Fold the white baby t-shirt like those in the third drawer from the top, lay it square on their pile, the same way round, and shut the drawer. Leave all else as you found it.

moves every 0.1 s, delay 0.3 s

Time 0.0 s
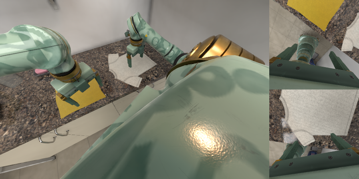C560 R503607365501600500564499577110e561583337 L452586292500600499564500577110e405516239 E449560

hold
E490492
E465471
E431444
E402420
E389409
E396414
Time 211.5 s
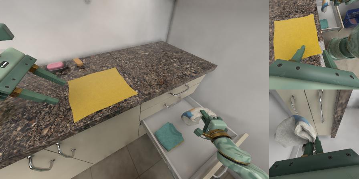C546 R592614314512528595491405530009e614587197 L442553297552583519515514402060e363541247 E500546

R479512495493492498500
R478512494493491498500
R477512494494491498500
R477511494494491498500
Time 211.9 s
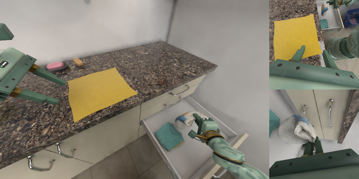C546 R584620312507540591489409541009e618586201 L442553297552583519515514402060e363541247 E500546

R476510493493491498500
R476510493493491498500
R477510493494491498500
R477510493494492498500
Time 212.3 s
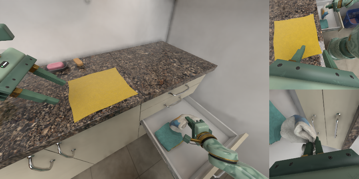C546 R574625310497548587480414547009e620585205 L442553297552583519515514402060e363541247 E500546

R484507495496495499497
R493503498498497500500
R499500500499499500500
R501499500
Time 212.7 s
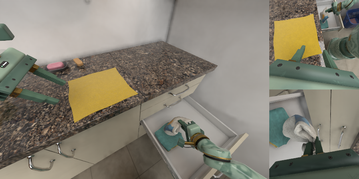C546 R565629307488556582472419552009e621586210 L442553297552583519515514402060e363541247 E500546

hold
hold
hold
hold
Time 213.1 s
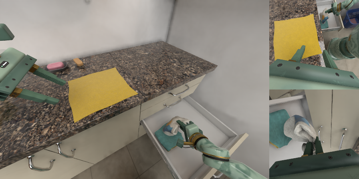C546 R564630307487557581471420552009e621586212 L442553297552583519515514402060e363541247 E500546

hold
hold
hold
hold
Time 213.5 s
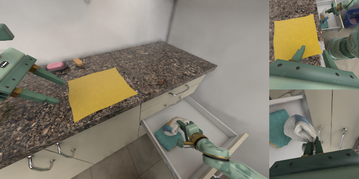C546 R564630307487557581471420552009e621586212 L442553297552583519515514402060e363541247 E500546

hold
hold
hold
hold
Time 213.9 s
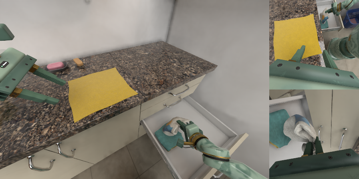C546 R564630307487557581471420552009e621586212 L442553297552583519515514402060e363541247 E500546

hold
hold
hold
hold
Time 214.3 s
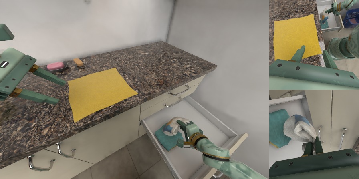C546 R564630307487557581471420552009e621586212 L442553297552583519515514402060e363541247 E500546

hold
hold
hold
hold
hold
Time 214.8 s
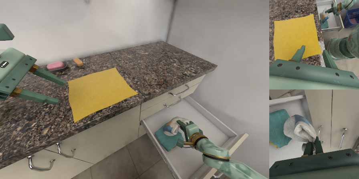C546 R564630307487557581471420552009e621586212 L442553297552583519515514402060e363541247 E500546

R498502501
R497505503499499499500
R496506504499498499500
R496505503
R496505504499499500500
R496506504499498500500
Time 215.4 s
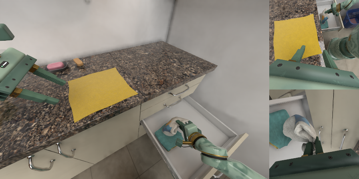C546 R563631308487558581470420553009e620587212 L442553297552583519515514402060e363541247 E500546

R495506505499498499500
R495506505499498499500
R495506505
R496506506499499500500
